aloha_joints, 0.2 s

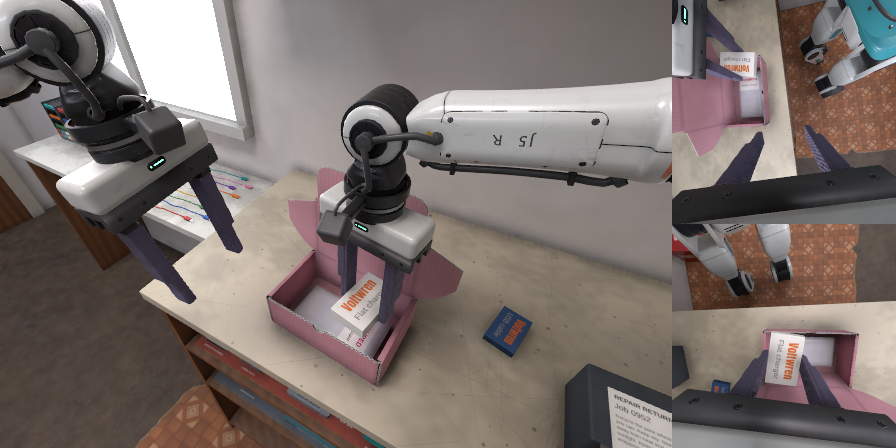R joints 105 3 -103 82 -72 81 -77, 438 43 144, -1 -1 -100, 45 89 -1, 55. L joints 111 65 -93 120 -71 90 -49, 382 239 224, 5 -17 -99, -96 25 -9, 75. Torso joints 348. Base. Camera 153 20 526, 74 18 -65, 23 -97 0
[1.942, 1.139, -1.628, 2.095, -1.240, 1.570, -0.853, 0.58, 1.836, 0.053, -1.805, 1.438, -1.265, 1.407, -1.350, 0.43, 0.348, 0.000, 0.000, 0.000]

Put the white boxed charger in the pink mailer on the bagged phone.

[1.943, 1.140, -1.627, 2.096, -1.238, 1.569, -0.852, 0.58, 1.785, 0.021, -1.823, 1.394, -1.310, 1.378, -1.462, 0.33, 0.348, 0.000, 0.000, 0.000]
